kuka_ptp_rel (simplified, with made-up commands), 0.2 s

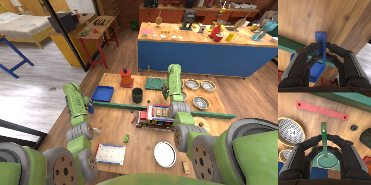R joints 12 28 25 50 134 129 28, 615 -309 150, 1 0 -100, -7 100 0, 5, tips 18 -11 145, 18 10 146, -18 12 145, -18 -9 145. L joints 24 8 43 50 135 127 33, 528 393 119, 0 0 -100, -20 98 0, 2, tips 19 8 145, 18 -10 146, -18 -9 146, -18 9 145. Torso joints 841. Base. Camera 109 -6 840, 60 -6 -80, -9 -100 0

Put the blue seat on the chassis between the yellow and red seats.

R: PTP_REL {A1 -0.25, A2 -1.42, A3 5.47, A4 -0.58, A5 -4.50, A6 6.49, A7 -9.63}
R: GRIP(0.0)
L: PTP_REL {A1 -3.93, A2 -4.42, A3 6.84, A4 0.50, A5 -2.95, A6 4.58, A7 -15.39}
L: GRIP(0.0)
